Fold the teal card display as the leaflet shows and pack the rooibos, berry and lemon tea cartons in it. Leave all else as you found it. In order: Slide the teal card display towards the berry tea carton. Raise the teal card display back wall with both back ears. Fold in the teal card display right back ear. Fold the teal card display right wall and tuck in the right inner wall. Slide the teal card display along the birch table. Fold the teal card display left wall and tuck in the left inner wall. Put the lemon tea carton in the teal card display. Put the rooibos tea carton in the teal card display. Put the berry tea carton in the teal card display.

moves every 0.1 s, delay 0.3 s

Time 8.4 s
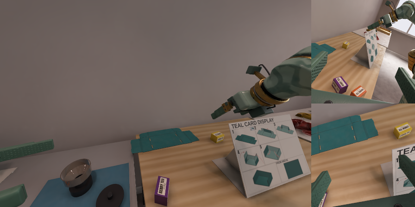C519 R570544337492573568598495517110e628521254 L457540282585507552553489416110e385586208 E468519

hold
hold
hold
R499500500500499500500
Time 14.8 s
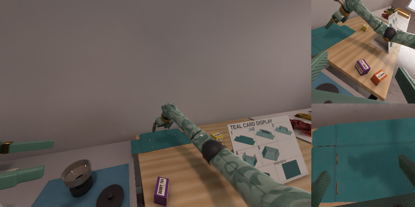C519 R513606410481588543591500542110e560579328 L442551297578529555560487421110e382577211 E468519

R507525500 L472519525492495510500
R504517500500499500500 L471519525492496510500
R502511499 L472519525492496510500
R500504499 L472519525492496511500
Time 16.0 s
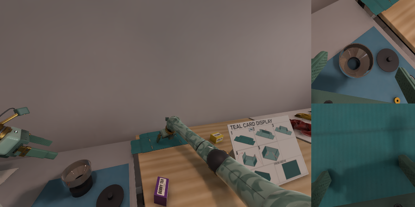C519 R520629410480588542590500543110e565587324 L406577329546576546577491437110e388555234 E468519

R500503499
R498503495500501500500
R496503490
R493504484499502499500
R490504479499503499500
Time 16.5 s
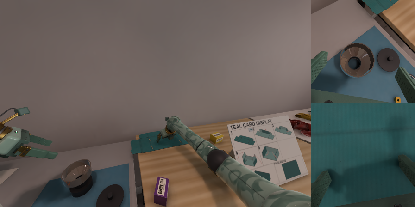C519 R520629411480588543590500543110e565587324 L406577329546576545577492436110e388555235 E468519

R488504476499504500500
R488504474499504500500
R488503473499504499500
R488504473499504499500e500511492
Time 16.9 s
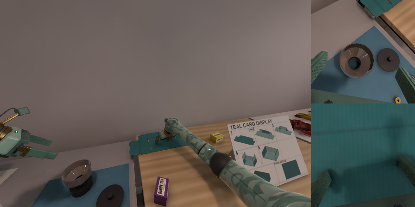C519 R517629405481588544592500539110e568590322 L406577329546576545577492436110e388555235 E468519

R487504473499503500500e499511492
R487503474499503500500
R488503474498504499500
R488503474498504499500
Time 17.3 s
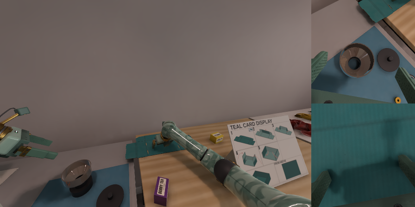C519 R512629394484588545595500533109e570595318 L406577329546576545577492436110e388555235 E468519

R488503475499503500500
R488503475499503500500
R489503475499503499500
R489503477499503500500
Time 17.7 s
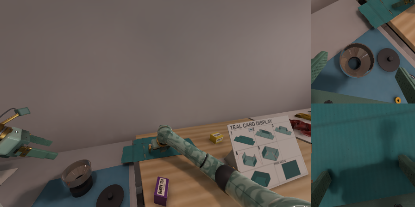C519 R507629383487588546596500527110e570598316 L406578329546576545577492436110e388555235 E468519

R493503485499502500500
hold
hold
hold
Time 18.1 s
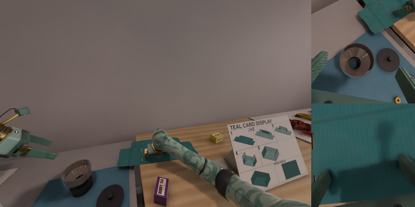C519 R503629373489588547597500522110e569601314 L406578329546576545577492436110e388555235 E468519

R495503491499502500500
R491503484499504500500
R487503480499506500500
R485503477499507500500
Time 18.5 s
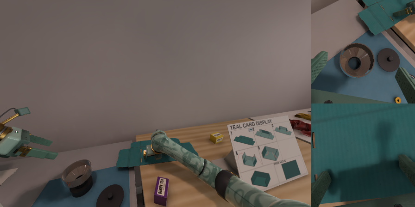C519 R502629372490588547598500521110e568602313 L406577329546576545577492436110e388555235 E468519

R485503476499507500500
R485503476499507500500e479512491
R485503477499507500500
R487503479499506500500
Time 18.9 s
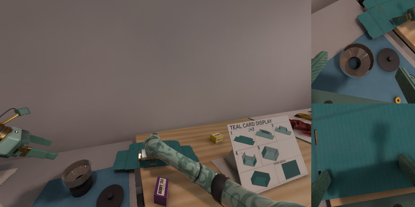C519 R497629364494588547599500512110e564605312 L406578329546576545577492436110e388555235 E468519

R492503486499504500500
hold
hold
R499502498
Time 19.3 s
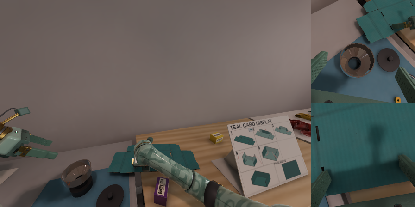C519 R492628356498588548600500503110e555609308 L406577329546576545577492436110e388555235 E468519

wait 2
R500489498
R502475499500499500500
R512468501503496500500
R523470501505493501500
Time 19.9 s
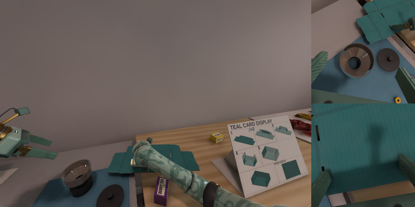C519 R491629354499588547600500502110e554609307 L406577329546576545577492436110e388555235 E468519

R534473502508489501500
R537476503510488501500
R525484501506492500500
hold
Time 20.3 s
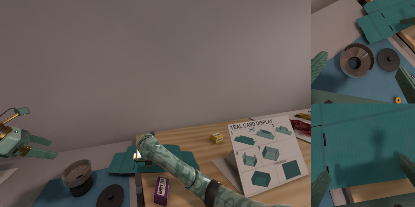C519 R495618354496587550600500506110e557608309 L406577329546576545577492436110e388555235 E468519

hold
hold
hold
R500500500
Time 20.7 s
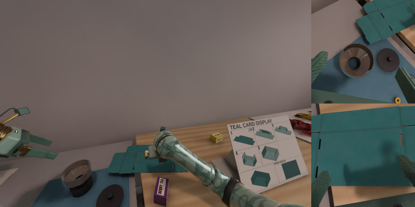C519 R506610355488581557598500520110e571606309 L406577329546576546577492436110e388555235 E468519

R498500500 B500500498
R497499499501499500500 B501501497
R497499499 B501501496
R495500499500499500500e495503498 B501501494
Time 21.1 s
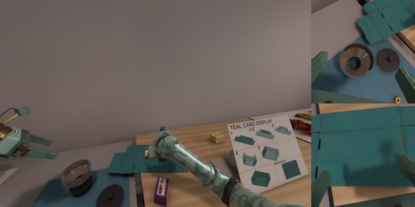C519 R506610355488581557598500520110e571606309 L406577329546576545577492436110e388555235 E468519

R494500498 B501501493
R494500498500498500500 B501502492
R493500499500497500500 B501502491
R491499498 B501502489
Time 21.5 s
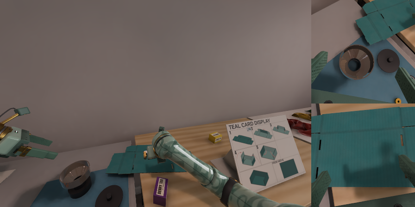C519 R505610355488581557598500521110e569606309 L406577329546576545577492436110e388555235 E468519

R490499498500498501500 B502502488
R490499498500497500500 B502502487
R489500497500497500500 B502503486
R488499496500497500500 B502503485
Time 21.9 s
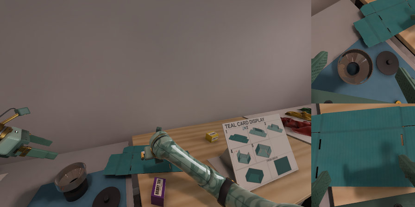C519 R502610355486581557597500524110e567606309 L406578329546576545577492436110e388555235 E468519

R486499496500497500500 B503503484
R486500496500496500500 B503503483
R485500496500496500500 B503503482
R485499495500496501500 B503503482
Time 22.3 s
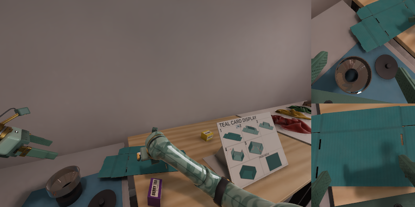C519 R497610353484581556596500528110e564606310 L406577329546576545577492436110e388555235 E468519

R485499495500496501500 B502504481
R484499495500496500500 B503504480
R483499494500496500500e487502499 B503504479
R483500494500496500500e487502498 B503504478
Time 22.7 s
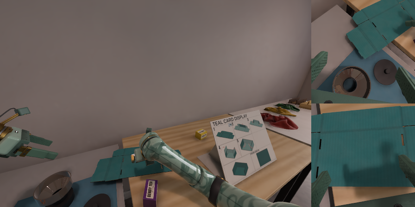C519 R489610352480581555594500534110e559606311 L406577329546576545577492436110e388555235 E468519

R483499493501495500500e489500499 B503504478
R482499493500495500500 B504504477
R482500492500495500500 B504504477
R482500492500495501500 B503505477
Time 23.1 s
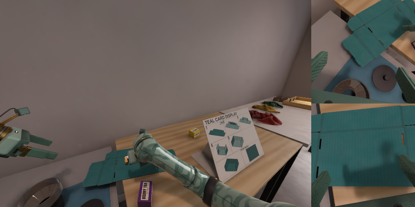C519 R482610349477581553592500539110e553606310 L406578329546576545577492436110e388555234 E468519

R483499491500495501500 B503505477
R482498490500495500500 B504504476
R481500491500495500500 B504504475
R482500492500495500500 B504504476
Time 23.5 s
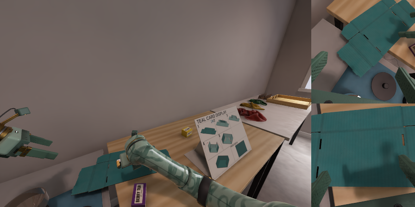C519 R473611346473581552589500546110e548605310 L406578329546576545577492436110e388555234 E468519

R482498489500495501500 B504505476
R483499489500495500500 B503505476
R483500489500495500500 B503504476
R483499489500495501500 B504504476
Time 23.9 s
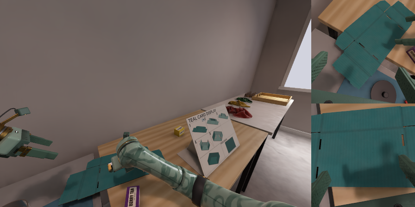C519 R465610342469581549585500553110e543604310 L406578329546576545577492436110e388555234 E468519

R484499489500495500500e488501496 B504505476
R483499488500495500500 B503505476
R483499488500495500500 B503504476
R485499488500495500500 B504504477
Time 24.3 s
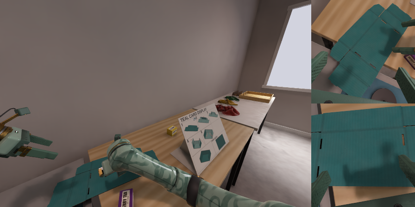C519 R458610338466581547581500558110e538604310 L406577329546576545577492436110e388555236 E468519

R486500489500496501500 B504504478
R485500488500496501500 B503504478
R487499488500496500500 B503504479
R488499488500496500500 B503504480
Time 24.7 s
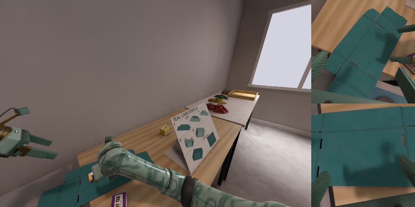C519 R450610333462581544576500565110e532603309 L406577329546576545577492436110e388555234 E468519

R488499489500496500500 B503504481
R488499489500496500500 B503504481
R489499489500496500500 B503503482
R490500490500496501500 B502503483
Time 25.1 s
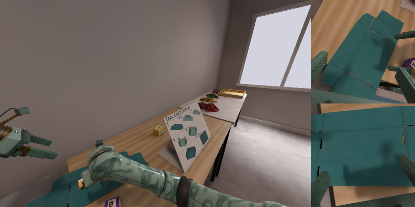C519 R444610328459581542572500570110e528602308 L406577329546576545577492436110e388555235 E468519

R491500490500497501500 B502503484
R491499490500497500500 B502503485
R492499492500497500500 B502503486
R493499492500497500500 B502502486
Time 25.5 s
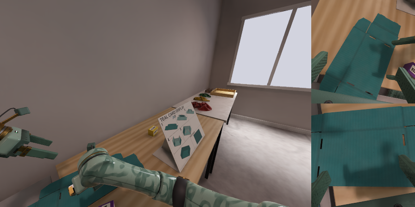C519 R439610323457581539567500574110e525601306 L406577329546576545577492436110e388555234 E468519

R493499492500497500500 B502502488
R494499493 B502502489
R495499493500498500500 B502502490
R496500494 B501502492
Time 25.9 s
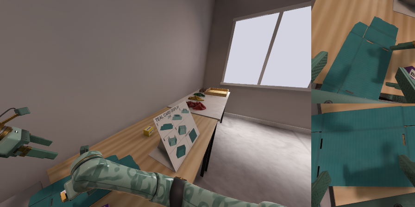C519 R435610320455581538565500576110e523600306 L406577329546576545577492436110e388555235 E468519

R496500495500499500500 B501501493
R497499496500499500500 B501501494
R498499497500499500500 B501501495
B500501496
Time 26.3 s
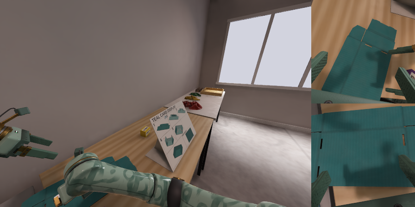C519 R432610317454581536562500579110e521600305 L406577329546576545577492436110e388555234 E468519

R500499498
hold
hold
R500500500500499500500
